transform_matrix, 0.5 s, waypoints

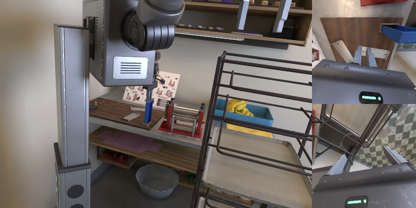R 300 -413 1451, 0 0 -100, 0 -100 0, 110. L 431 438 967, 0 0 -100, -86 -51 0, 13. Base. Camera -225 -862 1423, 46 83 -32, 89 -45 10
right matrix: 1.000 0.000 0.001 0.300 0.000 -1.000 0.000 -0.413 0.001 0.000 -1.000 1.451; gripper: 0.110
left matrix: 0.507 -0.862 0.003 0.431 -0.862 -0.507 0.001 0.438 0.001 -0.003 -1.000 0.967; gripper: 0.013
base: 0.000 0.000 0.000

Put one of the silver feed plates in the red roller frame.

right matrix: 1.000 0.000 0.000 0.300 0.000 -1.000 0.000 -0.414 0.000 0.000 -1.000 1.450
left matrix: 0.554 -0.833 0.003 0.398 -0.833 -0.554 0.005 0.493 -0.003 -0.005 -1.000 0.879
